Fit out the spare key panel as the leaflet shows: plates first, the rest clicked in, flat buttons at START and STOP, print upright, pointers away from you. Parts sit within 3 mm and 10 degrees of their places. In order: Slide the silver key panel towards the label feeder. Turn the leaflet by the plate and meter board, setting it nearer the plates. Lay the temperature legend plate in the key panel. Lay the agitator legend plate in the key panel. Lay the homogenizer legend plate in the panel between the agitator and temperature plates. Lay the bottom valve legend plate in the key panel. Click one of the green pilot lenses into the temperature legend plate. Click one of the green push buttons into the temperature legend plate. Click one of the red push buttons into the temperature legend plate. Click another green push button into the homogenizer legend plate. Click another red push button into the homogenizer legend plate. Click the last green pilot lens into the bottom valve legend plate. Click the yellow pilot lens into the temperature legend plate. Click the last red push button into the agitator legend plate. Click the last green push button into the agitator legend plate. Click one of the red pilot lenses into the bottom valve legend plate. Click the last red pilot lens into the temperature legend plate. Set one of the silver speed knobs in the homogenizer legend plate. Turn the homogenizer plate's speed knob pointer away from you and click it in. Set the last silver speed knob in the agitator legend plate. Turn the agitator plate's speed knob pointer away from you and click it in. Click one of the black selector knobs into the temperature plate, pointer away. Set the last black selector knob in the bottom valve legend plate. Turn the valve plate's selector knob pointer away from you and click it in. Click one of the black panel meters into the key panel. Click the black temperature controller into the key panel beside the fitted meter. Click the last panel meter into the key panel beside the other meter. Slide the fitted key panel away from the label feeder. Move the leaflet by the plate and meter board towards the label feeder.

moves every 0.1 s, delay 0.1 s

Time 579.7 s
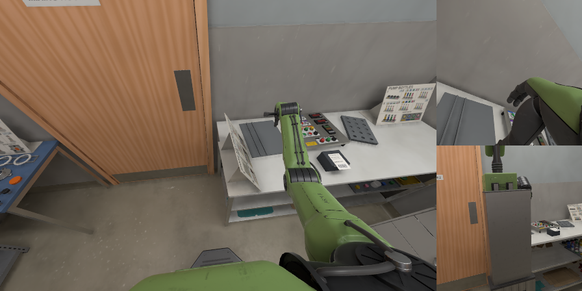C550 R580628408516595526522471593075t515501624i523591625m506592625r490540566e566605301

R464499494492485491500t500508500i500497500m500496500
R464499493491484491500t500503500i500498500m500498500
R465497493492484491500t500505500i500497500m500497500
R465497492492484491500t500514499i500492500m500492499r500500498
R466496492493484491500t500503500i500498500m500498500r500501500
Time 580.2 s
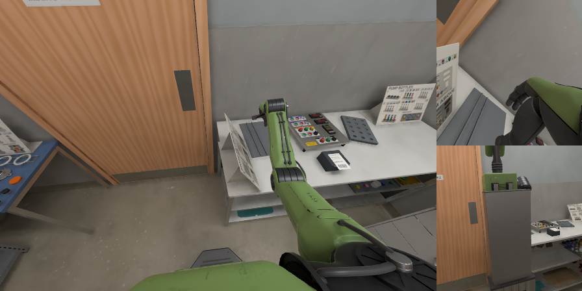C550 R562627404526595518491484598055t515513624i523583625m506583625r490540566e557607302

R466495491493483492500t500496500r500500501
R467496491493483492500
R468496490493483492500t500496500
R468496490493483493500
R469495489494483493500
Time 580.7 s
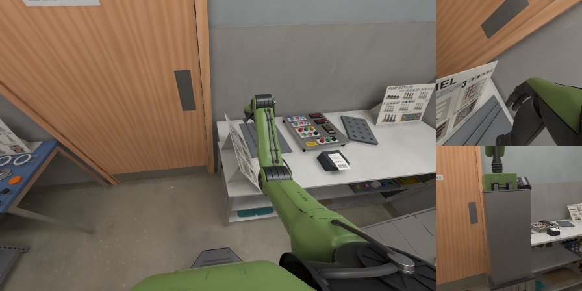C550 R546625399536592515460500592055t515512624i523582625m506582625r490540566e547607303

R470495489494483493500
R472496488494483493500
R473496488494482493500
R474497488495482493500
R476498489495482493500
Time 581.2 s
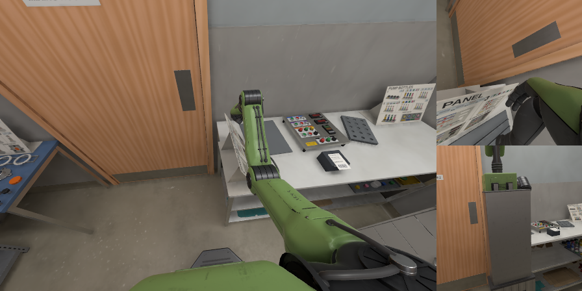C550 R530622392543588519432518571055t515512624i523582625m506582625r490540566e535606304

R477498488495482493500
R479498488495482494500
R480499488495483494500
R482499489495482494500
R484499489496482494500
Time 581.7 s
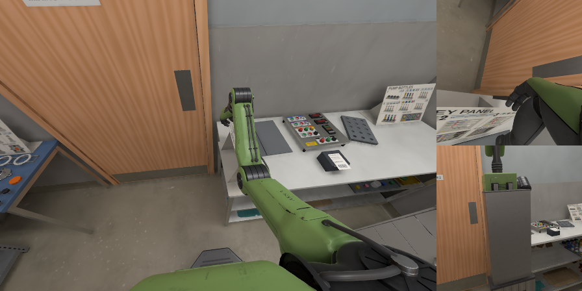C550 R520621387546585526417531546055t515512624i523582625m506582625r490540566e529605304

R486500489496482494500
R488502490496482494500
R490503491496482493500
R492504492496482494500
R495505492497482494500
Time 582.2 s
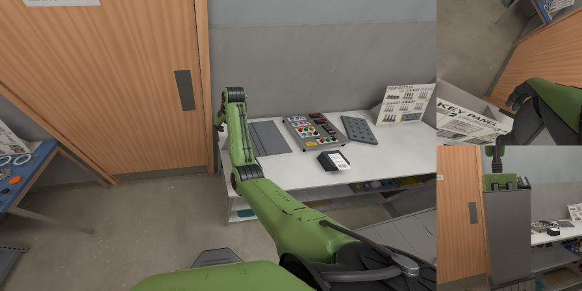C550 R513622382545581536411544511055t515512624i523582625m506582625r490540566e523604303

R497506494497484494500
R499508495498487495500
R501510497498490496500
R502512497499492497500
R502508499
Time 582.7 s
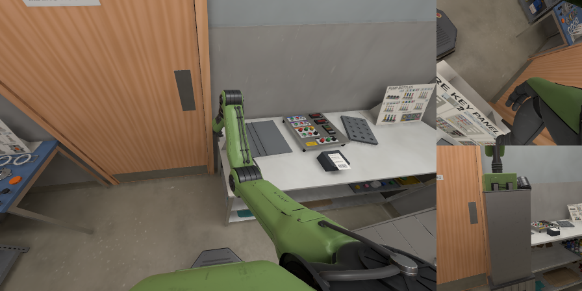C550 R513626380543579543415551490055t515512624i523582625m506582625r490540566e523605302

hold
R500500500
hold
R500502500
R504510501500500499500
R509520502500499498500
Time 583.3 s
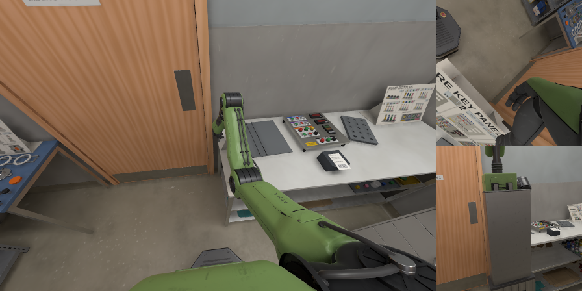C550 R514629380543579544416552489055t515512624i523582625m506582625r490540566e524607301

R513526502500499497500
R514527502t500505500i500496500m500496500
R512524502500500498500i500495500m500495500
R510520501500500498500t500505500
R507514501i500499500m500499500
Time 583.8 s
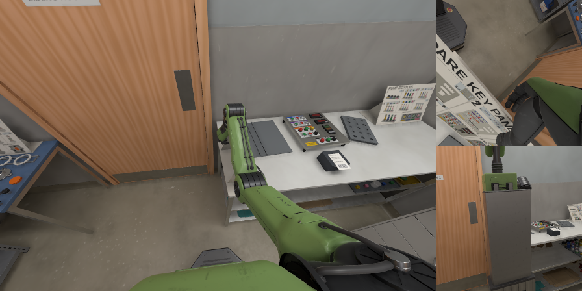C550 R519641381546577544418556488047t515516624i523578625m506578625r490540566e527610299

R504508501t500510498i500495499m500496499r500500498
R502503500t500503500i500498500m500498500r500500499
Rt501511498i500493499m500494499r500500498
R500500500t500496501i500501501m500500501r500500501
Rt500500501i500497501m500498501
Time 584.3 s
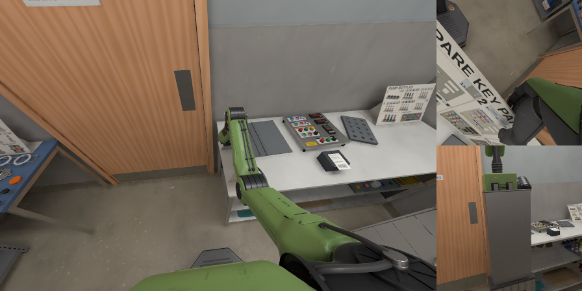C550 R521644381547577544418557488032t516525623i523572625m506573625r490540565e528611298

Rt499500501i500496500m500497501
Ri500494499m500495500
Rt500504500i500493500m500494500
Rt500504500m500495500
Rt500504500i500496500m500495500
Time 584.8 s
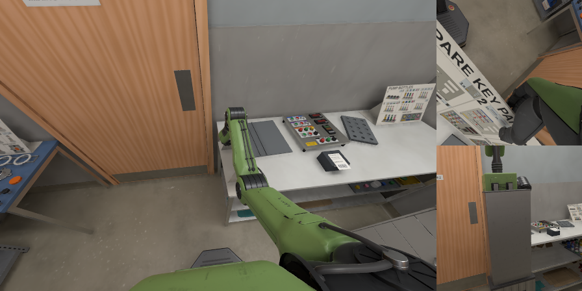C550 R521644381547577544418557488025t515526624i523565626m506567626r490540566e528611298

Rt500504500i500494500m500495500
Rt500504500i500494500m500495500
Rt500504500i500494500m500495500
Rt500504500i500494500m500494500
Rt500504500i500494500m500494500
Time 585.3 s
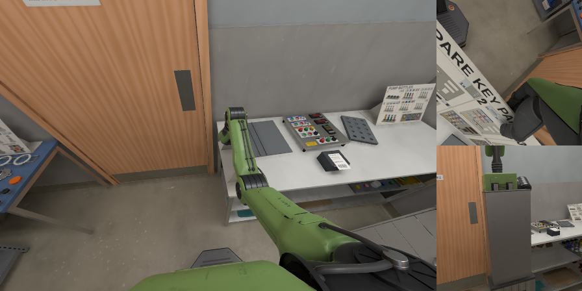C550 R521644381547577544418557488011t515532624i523557626m506559626r490540566e528611298

R500500500500500500500t500504500i500494500m500494500
Rt500504500i500495499m500494499
Rt500505500
Rt500505500m500497500
Rt500508497i499494498m500497498r500500499
Rt501517493i497490496m499493496r500500497
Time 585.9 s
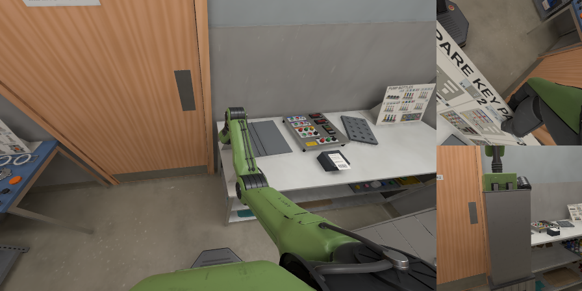C550 R521644381547577544418557488000t515537625i524552626m506552626r490540566e528611298

Rt503525488i496486494m499489493
Rt503524489r500500497
Ri496486494r500500497
hold
Rr500500497
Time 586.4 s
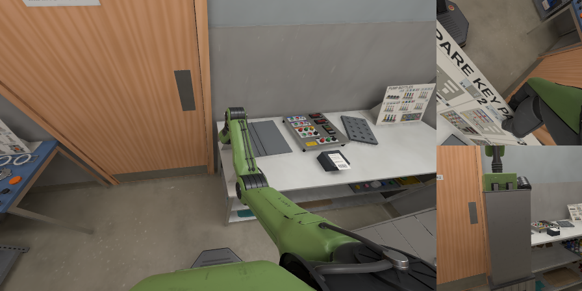C550 R521644381547577544418557488000t515539624i522551626m506551624r490540561e528611298

hold
Rt503523490r500501497
R503496500
R507493501501500499500
R510488502501500498500r500501498
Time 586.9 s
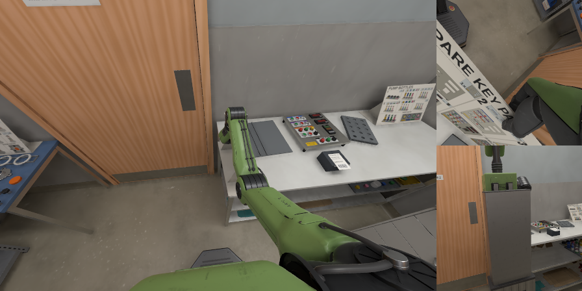C550 R522643381547576544419557488000t515539624i521551626m506551624r490541558e529611298

R511484502
R510479501500500498500
R509477501t502523490i499485494m499490495r500501499
R506476501501500499500
R504477500
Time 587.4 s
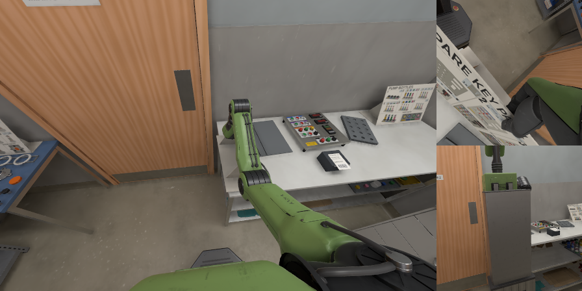C550 R526633382549575545420559488000t516538624i524551626m506550624r490543555e530608301

R502479500i496487494
R501482500
R501488500
hold
hold
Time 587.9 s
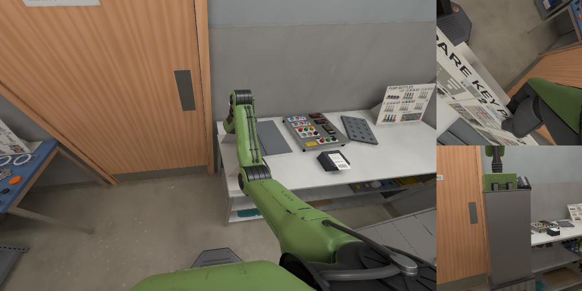C550 R527626382549575545420559489000t516538624i523551626m506550624r490543555e530606303

hold
hold
hold
R502499499500500499500
hold
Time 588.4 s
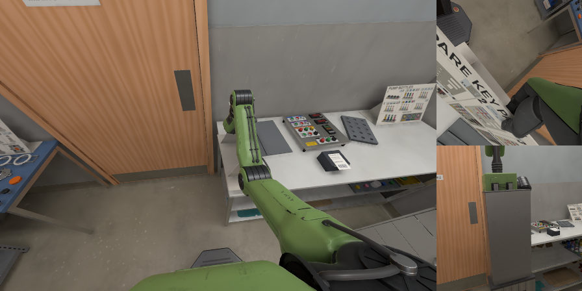C550 R527626382549575545420559489000t516538624i522551626m506550624r490543555e530606303

hold
hold
R501500500500504500500
R501500500500507501500
R501499501500508502500t500524489m499491495
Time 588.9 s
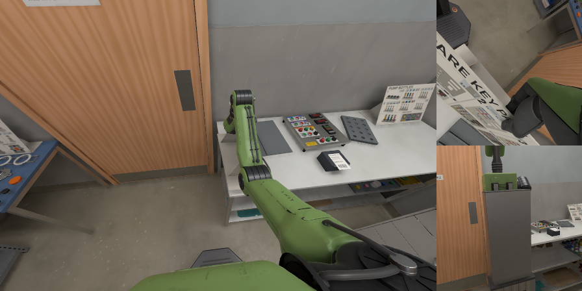C550 R527626382550575543419559491000t516538624i522551626m506550624r490543555e530606303

R502498502500508502500
R503498502500509502500
R504499501500509502500
R505499501500510502500
R505499502500510502500
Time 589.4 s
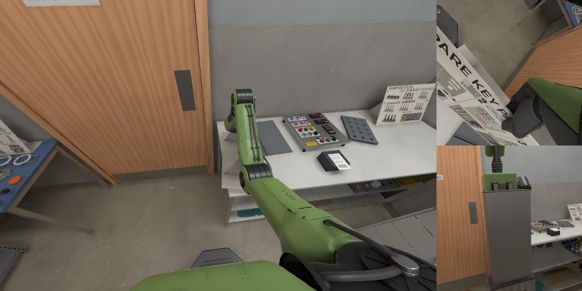C550 R528626382553577535417555504000t515538624i522551626m506550624r490543555e531605304

R506499502501511502500
R508499502501512502500
R510499502501512502500
R512499502500512502500
R514499502500513501500
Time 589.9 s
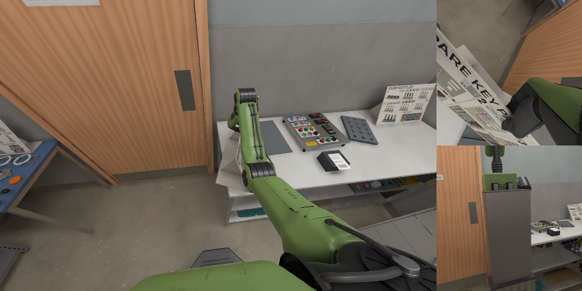C550 R532626383556579524417551522000t515538624i522551626m506550624r490543555e534604305

R516499501501514501500
R518499501501514501500
R519500500501514501500
R521499501501514501500
R523500501500514500500
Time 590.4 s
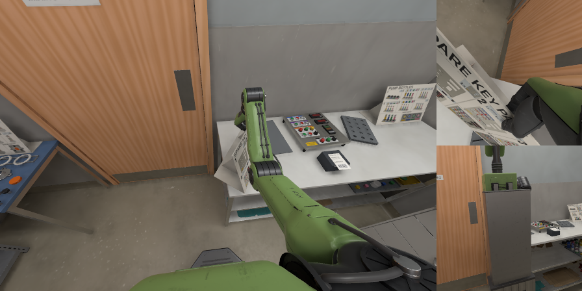C550 R542626383558581509425548545000t515538624i522551626m506550624r490543555e540604306

R525499500500514500500
R525499499500514500500
R527499497500514500500
R528499495500514499500
R528499493500514499500
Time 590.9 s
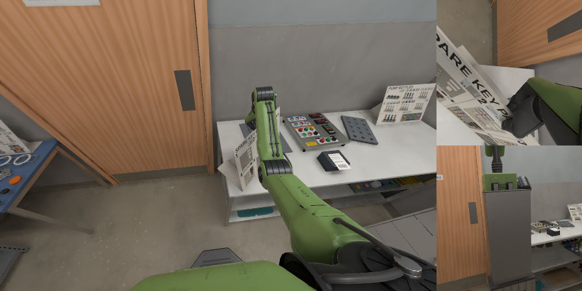C550 R554627382558581495437548561000t515538624i522551626m506550624r490543555e546603307

R528499492500514499500
R527499492499514499500
R527499492499514499500
R526499492498514499500
R525499491498513499500
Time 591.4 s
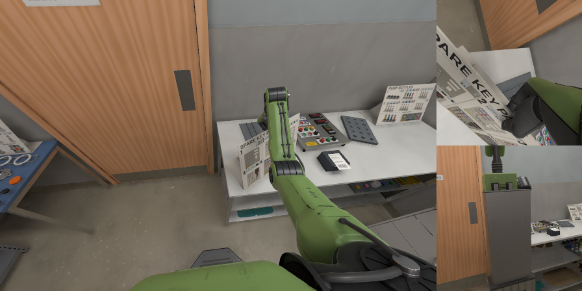C550 R569627378555581478457550576000t515538624i522551626m506550624r490543555e556603306

R523498490499512499500
R520499489499512499500
R517499490499511499500
R515499490499511499500
R513499490499510499500
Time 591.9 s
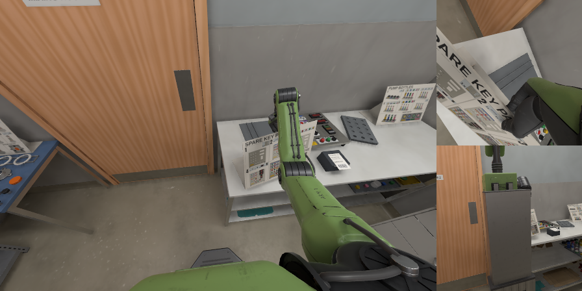C550 R578627373550580466473551582000t515538624i522551626m506550624r490543555e562602305

R511499491499509499500
R509499491499509500500
R507499491499508500500
R506499492499507500500
R505499493499506500500
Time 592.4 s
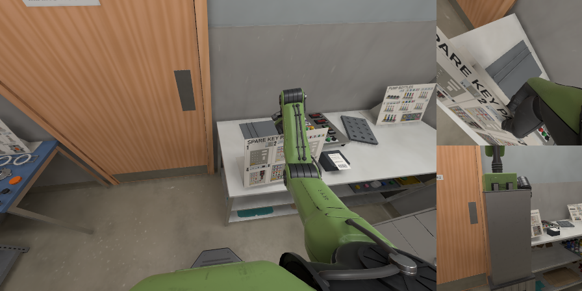C550 R583627368544579457488552584000t515538624i522551626m506550624r490543555e566603303

hold
hold
hold
hold
hold
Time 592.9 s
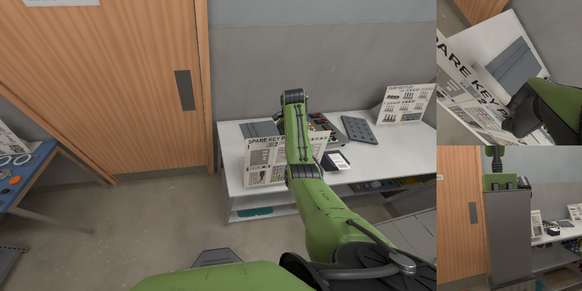C550 R584627367542579455490553584000t515538624i522551626m506550624r490543555e567603303

R499498499
hold
hold
hold
R498506502502502500500
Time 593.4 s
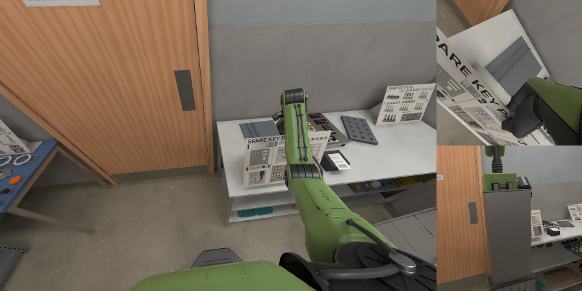C550 R584626367542579455490553584000t515538624i522551626m506550624r490543555e567603303

R497513504503503500500
R497518504503502500500
R498519504
R498519502501500500500
R498516501501500500500
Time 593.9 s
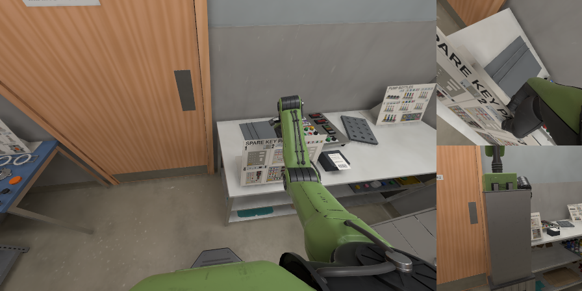C550 R583635369541581458492549587000t515538624i522551626m506550624r490543555e566605301

R499512500
R499508500
R499506504501500500500t499524490i498488495m499492496
R498506508503500500500
R498507510503500501500
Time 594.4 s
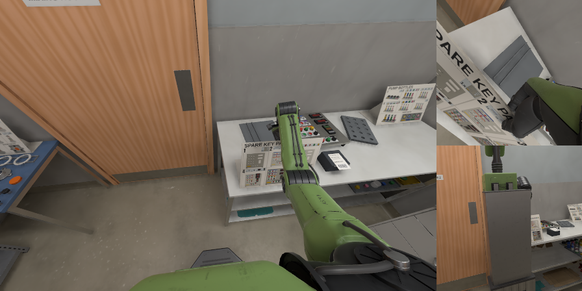C550 R582641371540582460492547588000t515538624i523551626m506551625r490543555e565607300

R498506511503500501500
R498505511504500500500i497489496m499490495
R499505509504500500500
R499504507
R499502505501500500500
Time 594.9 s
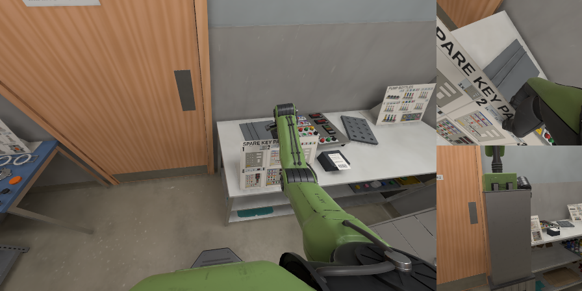C550 R582644376539585464491542590000t514539624i523551626m506551625r490543555e564606301

R499501503
R499501502501500500500
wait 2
Rt501518493i498492497m499492496
Rt500506498i500497499m500497499
Rt500499500i500501500m500501500
Rt500498500i500502500m500502500
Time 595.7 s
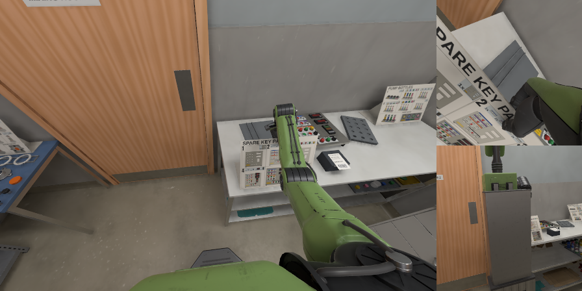C550 R582644377539585466491541591000t514537624i524551626m506552626r490543555e563606302

Rt500498500i500504500m500504500
R500500500t500497500i500505500m500505500
R500499500t500488500i500515500m500513500r500498505
R500498501t501481500i500521500m500519500r500497506
R499494503501500500500t501477500i500524500m500523500r500497507
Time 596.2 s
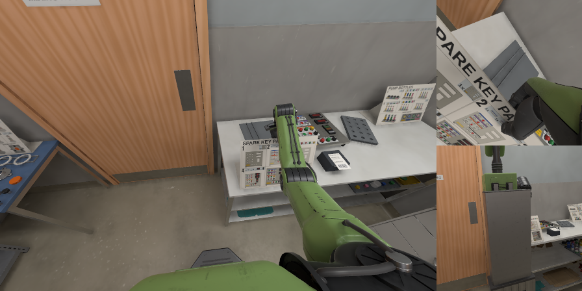C550 R582644377539585466491541591011t514532624i524558626m506558625r490542556e563606301

R499490505t501486500r500500506
R499486507502500500500t500494500
R499483508502500500500
R499479509503500500500r500500501
R499476510503500500500t500498500i500502500m500502500
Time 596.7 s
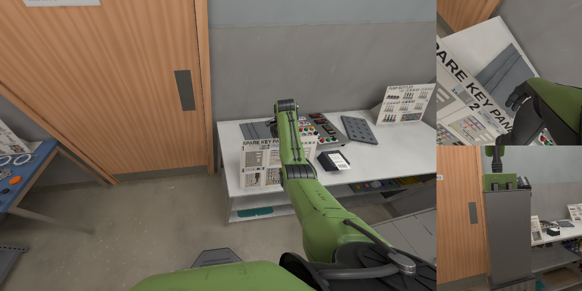C550 R581637380539587468491538592055t515512625i524581626m506581626r490541565e563602304

R498474509503500501500t500490500i500511500m500511500
R499473507t500482500i500519500m500519500
R499475505501500500500t500479498i500520498m500522499
R500479503501500500500i500513498m500515499
R500487501
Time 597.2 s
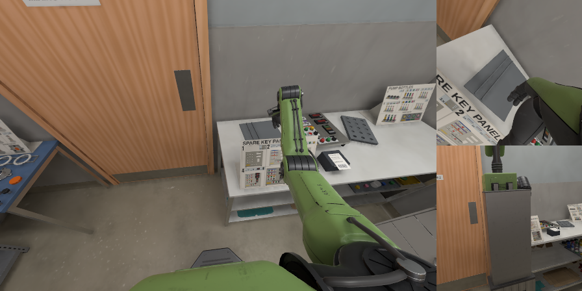C550 R581625384538588471490534593090t515495625i524600626m506600626r490540566e563597308

hold
hold
hold
hold
hold
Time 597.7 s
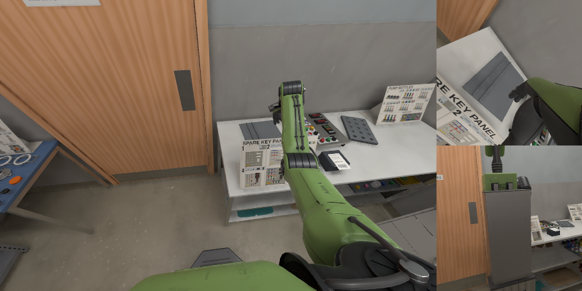C550 R581622385538588472490534594096t515488623i524606624m507607625r490540566e563596309

hold
hold
hold
hold
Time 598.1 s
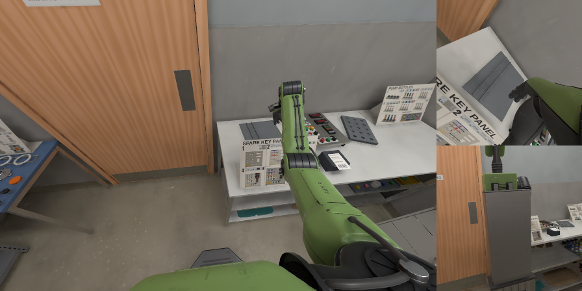C550 R581622384538588472491534594096t515488623i524606624m507607625r490540566e563596309

hold
hold
hold
hold
hold
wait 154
done
